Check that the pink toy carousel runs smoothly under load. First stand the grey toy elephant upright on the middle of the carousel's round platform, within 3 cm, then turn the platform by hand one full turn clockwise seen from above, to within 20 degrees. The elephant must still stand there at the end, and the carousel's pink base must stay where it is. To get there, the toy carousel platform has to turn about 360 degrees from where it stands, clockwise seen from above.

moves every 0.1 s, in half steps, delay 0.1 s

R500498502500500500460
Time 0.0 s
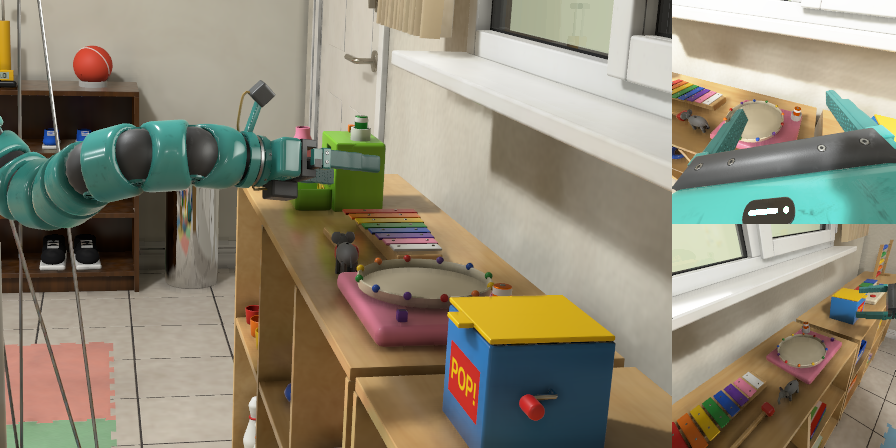C514 R512571605588514545547468418110e416584608

R504502515496496504460
R512510532489488509460
R519518548484480512500
R519524559480476516500
R519528565478474520469
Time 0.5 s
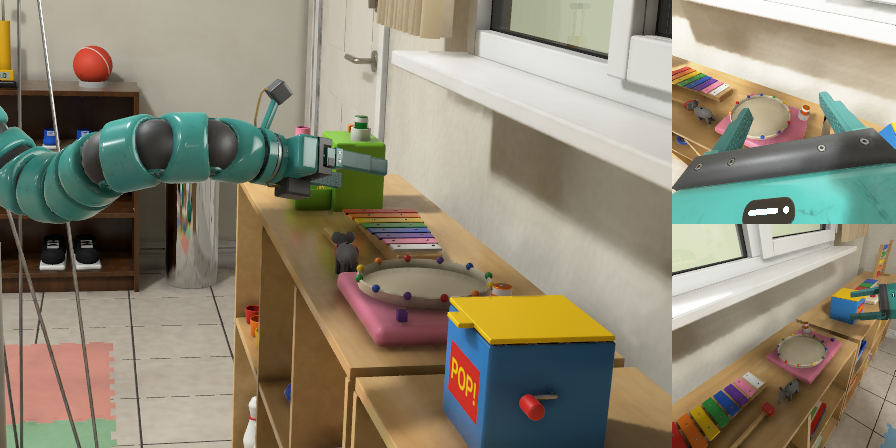C514 R516575614580526554560465428071e422579607

R516528568478474520500
R515526566478474520500
R512526568478474520500
R511524566478474520500
R507526565478474520500
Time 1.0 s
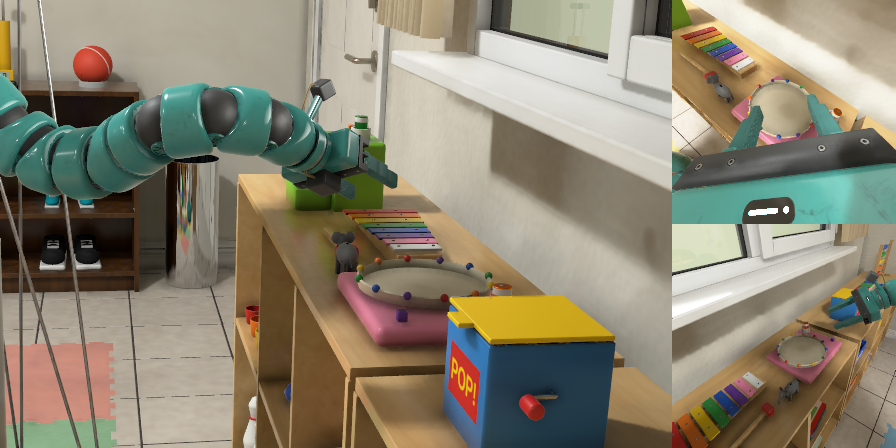C514 R520582631559551563581465453062e434569609

R502528567478474520500
R500524566478474520500
R496526566478474520500
R494526566478474520500
R493524564478474518500
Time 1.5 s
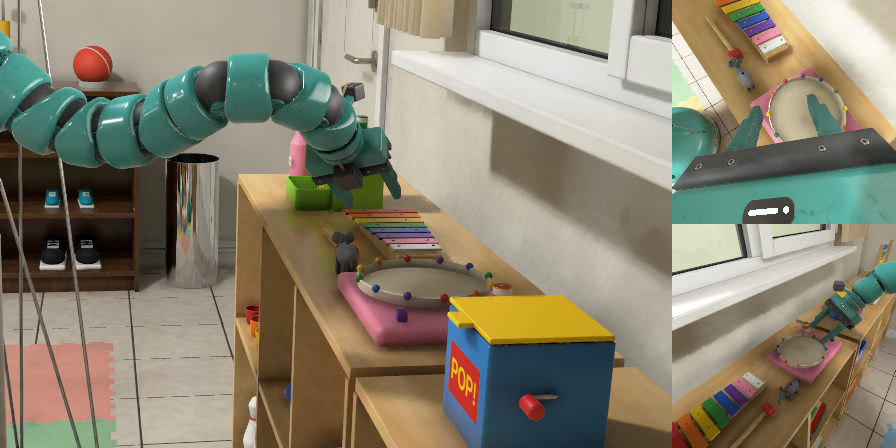C514 R520590648532572562595474481062e447559618

R491524563478474518500
R487524565478476520500
R485522565478474520500
R481524562478474520500
R481520560478474518500
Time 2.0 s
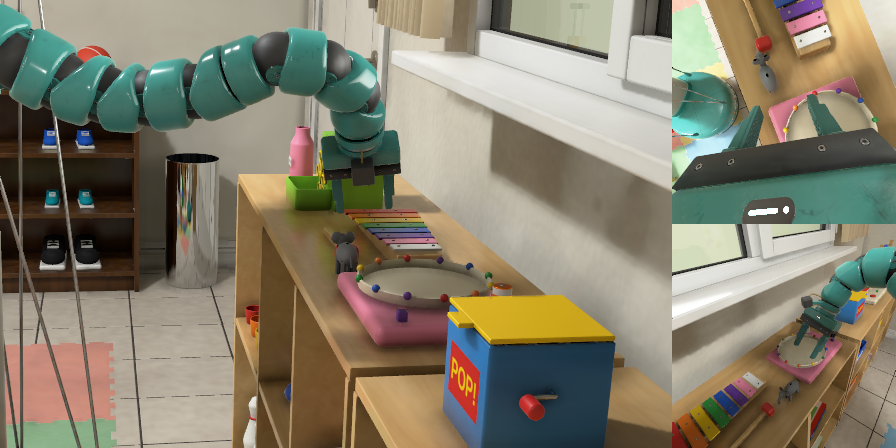C514 R517597665505586551599490508062e460547632

R479520556480478516500e535440550
R482512548487486511500e524444533
R487508527491492505500e510460517
R493502511e503482506
Re500496500
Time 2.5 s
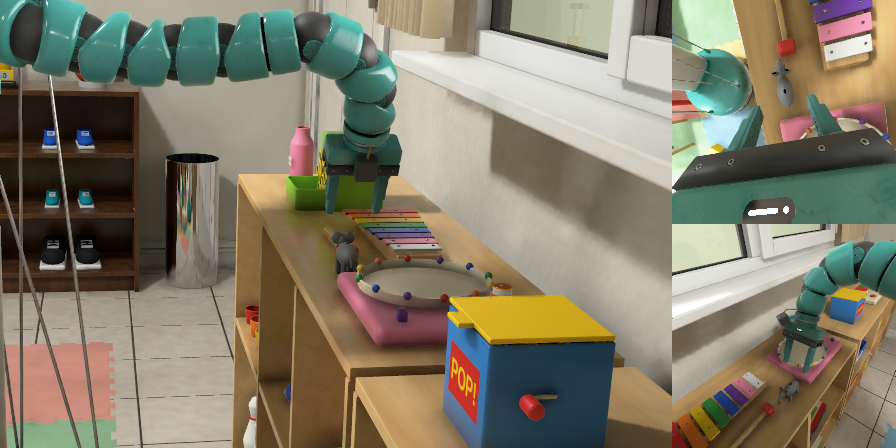C514 R513601675491591541598501521062e465536640

hold
hold
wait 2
R500496504
hold
hold
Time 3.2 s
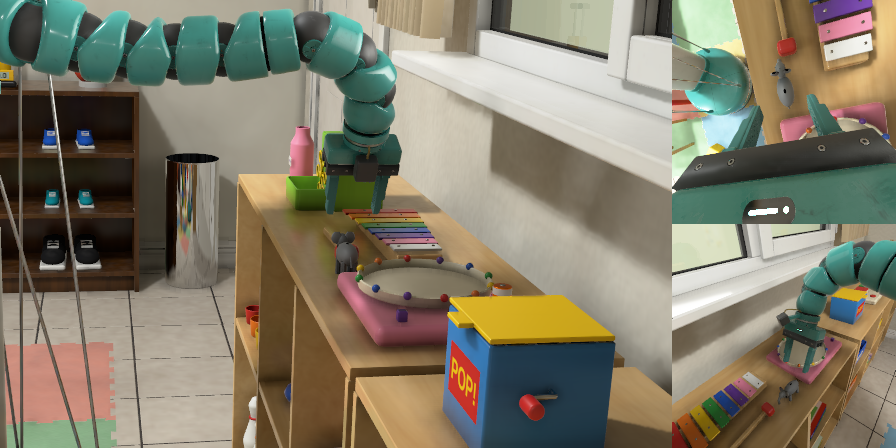C514 R513601675491591541598500521062e465536640

hold
R497514508e502490498
R494534517e508484501
R491556525500500500500e505506513
R490572531
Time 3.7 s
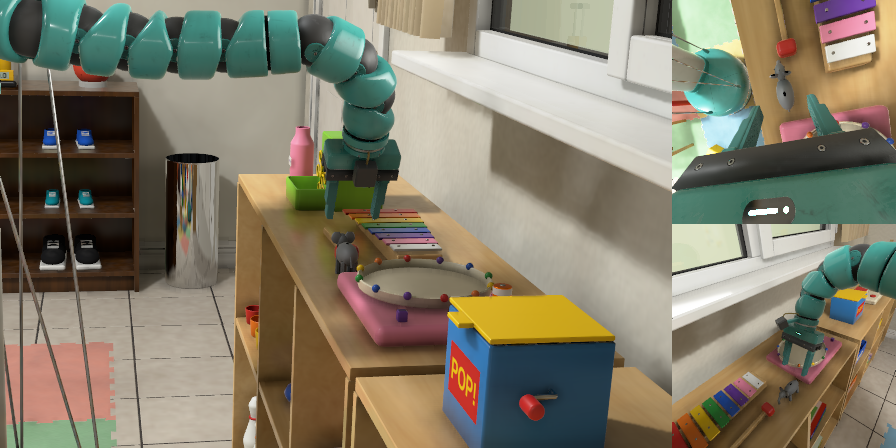C514 R513606678491591541598500521062e466535641

R490576535
R490568533
R493550525
R496532516
R497516508
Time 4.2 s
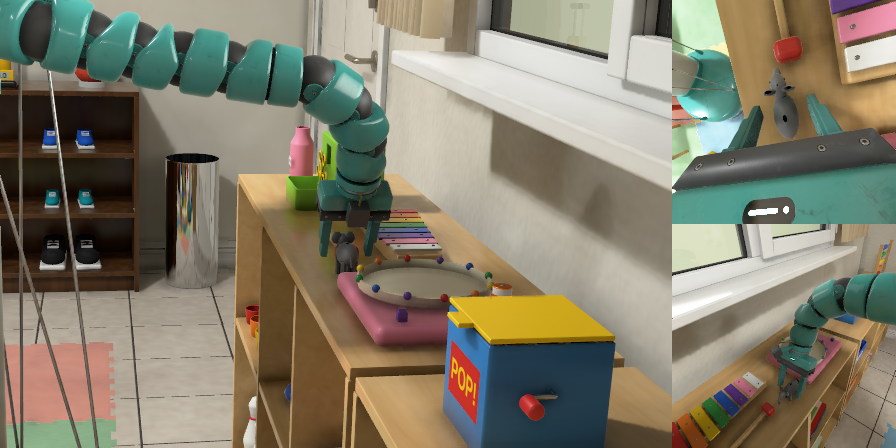C514 R511622685491591541598500520062e466545648

hold
hold
R498498502500500500460
R498498502500500500460
R498498502500500500460
hold
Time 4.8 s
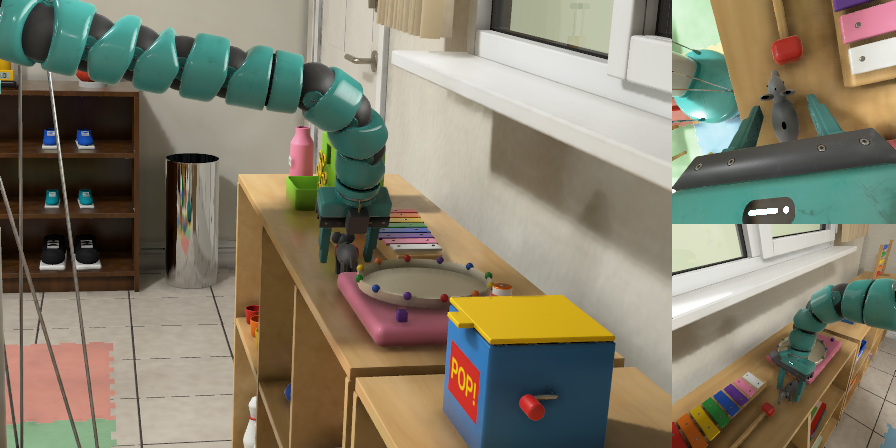C514 R511624685491591541598500520054e466545648

R496500502500500500460
R496500502500500500468
hold
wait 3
R498480500
R498456500
